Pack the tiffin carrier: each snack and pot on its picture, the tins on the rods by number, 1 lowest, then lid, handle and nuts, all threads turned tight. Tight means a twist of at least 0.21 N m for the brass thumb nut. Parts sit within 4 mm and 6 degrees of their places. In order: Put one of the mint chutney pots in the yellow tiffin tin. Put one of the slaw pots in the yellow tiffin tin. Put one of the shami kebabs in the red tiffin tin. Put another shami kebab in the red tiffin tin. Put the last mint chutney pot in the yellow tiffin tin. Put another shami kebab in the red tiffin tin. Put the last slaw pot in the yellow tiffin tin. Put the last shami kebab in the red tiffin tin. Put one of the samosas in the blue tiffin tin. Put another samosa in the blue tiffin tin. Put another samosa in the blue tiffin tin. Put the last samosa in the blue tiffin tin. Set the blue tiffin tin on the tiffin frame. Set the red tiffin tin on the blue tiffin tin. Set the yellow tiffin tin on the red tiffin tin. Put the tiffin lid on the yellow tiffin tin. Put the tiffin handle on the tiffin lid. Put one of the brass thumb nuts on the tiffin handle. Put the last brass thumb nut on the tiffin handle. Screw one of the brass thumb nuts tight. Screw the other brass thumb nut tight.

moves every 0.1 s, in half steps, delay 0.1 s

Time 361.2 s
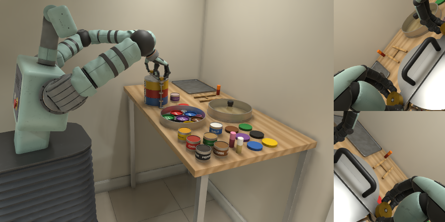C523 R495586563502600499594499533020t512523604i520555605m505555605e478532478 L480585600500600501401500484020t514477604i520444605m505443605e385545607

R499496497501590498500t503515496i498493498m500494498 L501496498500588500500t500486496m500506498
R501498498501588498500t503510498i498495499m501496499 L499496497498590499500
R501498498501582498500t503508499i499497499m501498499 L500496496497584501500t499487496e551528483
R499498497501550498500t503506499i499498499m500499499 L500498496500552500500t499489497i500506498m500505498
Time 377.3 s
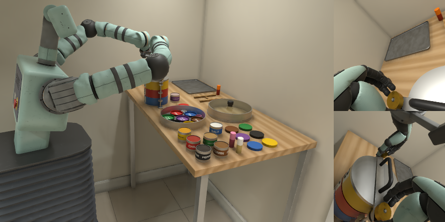C523 R494586563500600500521500598034t513516605i520563605m506563605e491551467 L481586601501600500462500407034t513484605i520437605m505438605e398531593

Rt500505500m500496500 Li500504500m500505500
Rt500505500i500496500m500496500 Lt499496500i500504500m500504500
Rt500501500i500498500m500498500 Lt500497499i500501500m500502499
Rt501509498i500497499m499497499 Lt501484495i499507498m500508497
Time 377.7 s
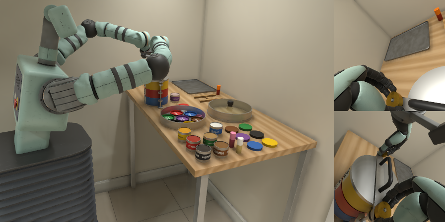C523 R495586563500600500521500598026t513520605i520559605m506559605e491551467 L481586601501600500462500407025t513479605i520441605m505442606e398531593

Rt502522493i499491498m499492497 Lt503471488i498513496m499514494
Rt503532486i498486495m499487494 Lt503469486i498515495m499516493
Lt503471487m499517493
Ri498484495m500488495e502518504 Lt502475490i499513496m500516494
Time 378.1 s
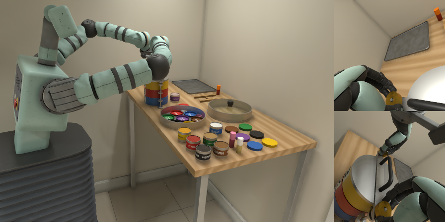C523 R495586563500600500521500598020t513524604i519557605m505555604e491551467 L481586600501600500462500407019t514475604i519444605m505442605e398531593

R496496500t502527489i499485496m500488496e505530508 Lt501482494i499508498m500512496
Rt502525490i499486496m500490496e504530509 Lt500486495i499506498m500509497
Rt502522492i499488497m500491497e502526508 Lt500488497i499504499m500507498
R496496500500502500500t502517494i498492498m500493498 L497496498500502500500t500491497i500503499m500506498
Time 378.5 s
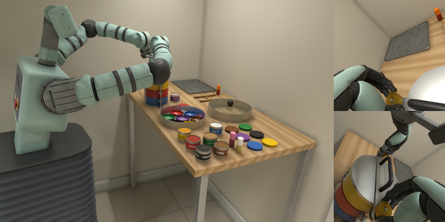C523 R495586563500600500521500598019t512524604i520557605m505555604e492555467 L481586600501600500462500407020t514476604i520444605m505443605e398531593

R496496500500506500500t501513497i499494499m500495499 L497498498500506500500t499491498i500503500
R496496500500510500500t501510498i499495499m501497499 L498498499500510500500t499492498
R497496501500522500500t502508498i499496499m501497499 L498496499500522500500t499491498
R498498499500536500500t502506498i499497499m501498499 L497496498500536500500t500490497e480512521
